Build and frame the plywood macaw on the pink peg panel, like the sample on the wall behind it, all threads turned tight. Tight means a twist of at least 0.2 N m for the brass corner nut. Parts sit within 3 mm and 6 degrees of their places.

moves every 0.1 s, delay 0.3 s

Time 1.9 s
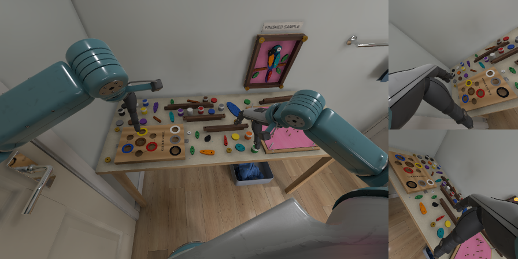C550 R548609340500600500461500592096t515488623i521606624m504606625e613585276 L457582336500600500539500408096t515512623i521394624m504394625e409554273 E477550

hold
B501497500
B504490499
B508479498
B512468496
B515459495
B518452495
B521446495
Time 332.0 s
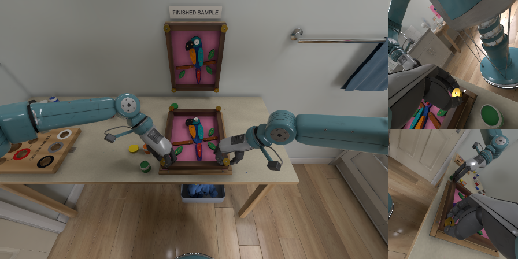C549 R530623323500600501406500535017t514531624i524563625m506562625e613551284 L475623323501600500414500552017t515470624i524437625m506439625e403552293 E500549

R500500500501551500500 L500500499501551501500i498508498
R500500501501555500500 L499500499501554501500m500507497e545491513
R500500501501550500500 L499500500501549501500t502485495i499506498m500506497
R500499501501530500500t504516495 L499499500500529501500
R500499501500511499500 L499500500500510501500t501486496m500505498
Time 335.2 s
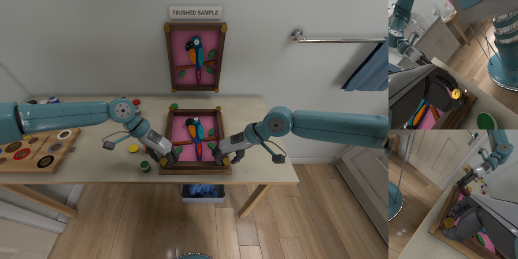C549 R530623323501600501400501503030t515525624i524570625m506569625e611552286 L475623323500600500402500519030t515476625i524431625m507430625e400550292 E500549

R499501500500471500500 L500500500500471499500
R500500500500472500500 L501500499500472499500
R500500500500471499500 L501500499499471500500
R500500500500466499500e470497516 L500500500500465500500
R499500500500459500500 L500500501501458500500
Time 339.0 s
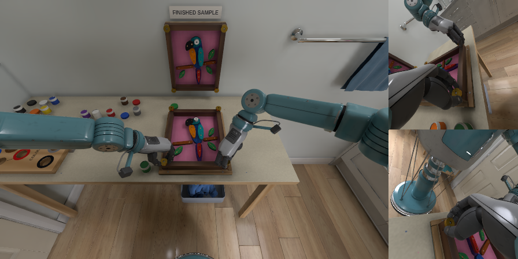C549 R530623323500600500422501437017t514530624i524563625m506562625e595556295 L475623322500600500412500452017t515468624i524436625m506437625e392545287 E500549

R500500499500528500500 L500500499500529500500
R500500500500531500500t503514496e519491488 L501500499500532499500
R501500500500536500500t503513496 L501499499500537499500t501485495
R501500500500539500500 L501499499500539500500
R500501499500538501500t502515496i499493498m500494498e513499489 L501499499500538500500
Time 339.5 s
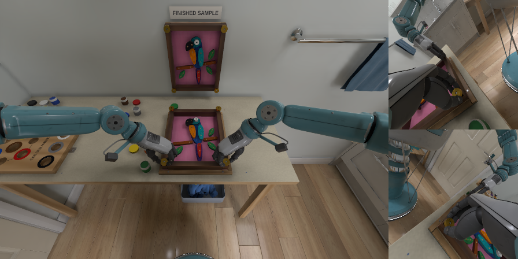C549 R530623323501600500401501484018t514530624i524562625m506562625e606555289 L475623323499600501400499501016t515468624i524436625m506437625e395546289 E500549

R500500499500537501500t502517495i498492497m499493497 L501499498500538500500
R500500499500538501500t502518495i498491497m499492497 L501499498500539501500i498506498m500506498
R500501500499541500500 L500499499500541501500e537500516
R500500500500547500500 L500499499500546501500
R500500501500552500500 L500500498500552501500
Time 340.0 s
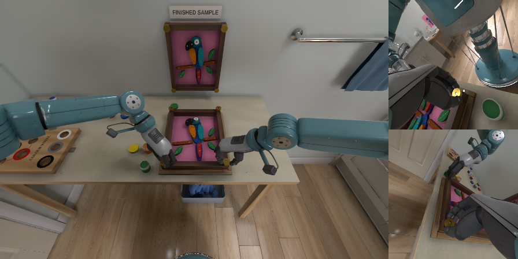C549 R530623322500600500413500549018t514530624i524563625m506562625e614552283 L475622323501600500423500564017t515469624i524437625m506438625e407553295 E500549

R500500501501555500500 L500500498500555501500e546493513
R500500501501549500500t505517495i499493498m500492497 L499499499500548501500
R501500501501529499500 L499499499500527501500
Rt505514496i499496499m500492497 Lt497483495i499507498
Rt504515496 Lt496482494
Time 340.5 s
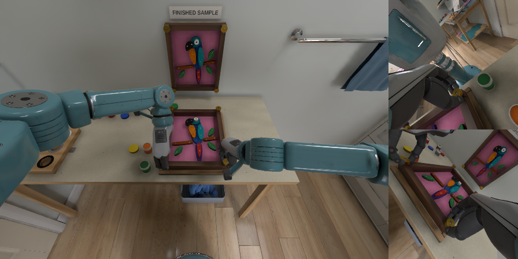C549 R529623322499600500481500598017t513530624i523561625m506563625e608566282 L475623323501600500500500600017t517470624i523436625m506439625e428552303 E500549

Rt504514496
Rt503509498i500498499m500495498 Lt497489497i500504499m500503499
Rt500502500i500499500m500499500 L498499499500501501500t500498500i500501500m500501500
R502500500t500499500i500501500m500501500 Lt500501500i500499500m500499500
Rt500499500i500502500m500501500 Lt500501500i500498500m500498500
Rt500498500i500502500m500502500 L498500500501500501500t500501500i500497500m500497500
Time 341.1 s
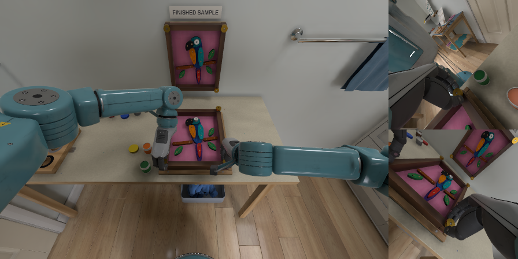C549 R529623322500600501497499600018t514530624i524561625m507563626e603570285 L475623323501600500514500599017t518470624i523436625m506439625e433551304 E500549

Rt500498500i500502500m500503500 Lt500501500i500497500m500497500
Rt500493500i500507500m500507500 Lt499506499i500494500m500493500
Rt501495500i499509500m500505500 Lt498507499m500493500
Ri500506500 Lt497504499i500497500m501495500
Ri500502500 Lt498501500
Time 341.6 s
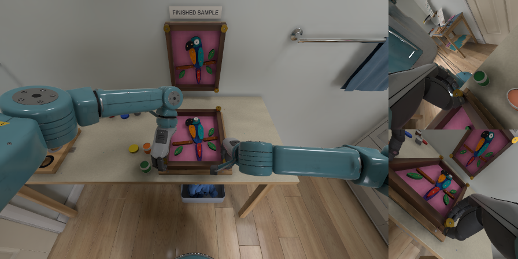C549 R530623323500600501497499600023t514527625i524564625m507566626e603570285 L475622322500600500515500599023t518473625i524433625m506436625e433551304 E500549

hold
hold
R500500500500497501500m500500499 L500500500500497500500
R500500500500491501500 L500500501499491500500
R500500499501485501500 L500500501499485499500
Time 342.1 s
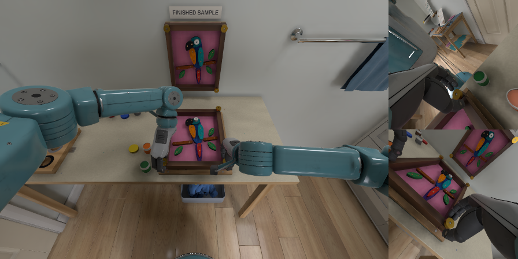C549 R530623323500600500497500600034t515522625i524571625m507571626e603570285 L475622323500600500515500599034t516478624i524429625m507429625e433551304 E500549

R500500499502482501500 L500501501499482499500
R501501499502482501500 L500501500498482499500e490500498
R501501499501482501500 L500500501498482500500
R501501500501482501500 L499500501499482500500
R501501500501482501500 L499501501499483499500
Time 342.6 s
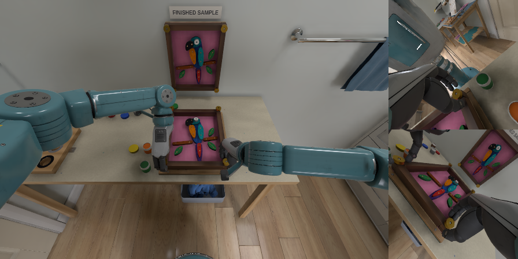C549 R530623322499600502475498597034t515522625i524571625m507571625e608568282 L475623323501600499492501600034t516478624i524429625m507429625e429552303 E500549

R501500500501483501500 L499500501498483499500
R501500500501483501500 L500500501498482499500
R501500500501482501500e507487499 L499500500499482499500
R501500500501482500500 L499500500499482499500
R500500500501482501500 L499500500498482499500e484499495
